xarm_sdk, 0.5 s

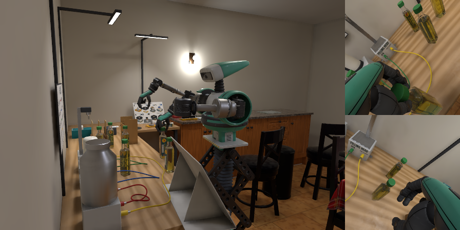R 445 -390 350, 0 1 -100, 100 -4 0, 31, tips 15 24 124, 24 70 125, 6 70 125, -10 40 66, -21 39 60. L 350 -158 215, 0 -1 -100, -98 18 0, 19, tips 15 -29 124, 24 -61 125, 7 -64 125, -10 -42 56, -22 -42 51. Base. Camera 649 1326 547, -24 -96 -15, -97 24 1
right.set_servo_cartesian([445.2, -389.9, 350.3, -179.7, -0.4, 87.8])
right.set_gripper_position(274)
right.move_thumb(15.1, 23.8, 124.0)
right.move_index(23.6, 69.8, 125.0)
right.move_middle(6.2, 69.7, 125.3)
right.move_ring(-10.0, 40.2, 66.0)
right.move_little(-21.4, 38.9, 59.8)
left.set_servo_cartesian([349.9, -158.0, 214.7, 180.0, -0.3, -100.2])
left.set_gripper_position(165)
left.move_thumb(15.4, -28.8, 124.0)
left.move_index(24.4, -61.3, 125.5)
left.move_middle(6.5, -63.7, 125.1)
left.move_ring(-10.1, -42.5, 56.1)
left.move_little(-21.8, -41.9, 51.0)
base.move(0.0, 0.0, 0.0)

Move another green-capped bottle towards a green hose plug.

right.set_servo_cartesian([444.9, -389.7, 350.4, -179.7, -0.4, 87.8])
right.set_gripper_position(276)
right.move_thumb(15.3, 23.9, 123.9)
right.move_index(23.6, 70.0, 125.0)
right.move_middle(6.2, 69.7, 125.6)
right.move_ring(-10.1, 40.2, 65.7)
right.move_little(-21.2, 38.9, 59.8)
left.set_servo_cartesian([409.7, -125.0, 239.7, 179.9, -0.3, -100.2])
left.set_gripper_position(28)
left.move_thumb(18.4, -55.3, 114.1)
left.move_index(20.9, -44.7, 119.6)
left.move_middle(5.9, -49.8, 119.2)
left.move_ring(-10.3, -43.7, 55.6)
left.move_little(-21.2, -41.1, 51.5)
base.move(-0.1, 0.1, 0.0)
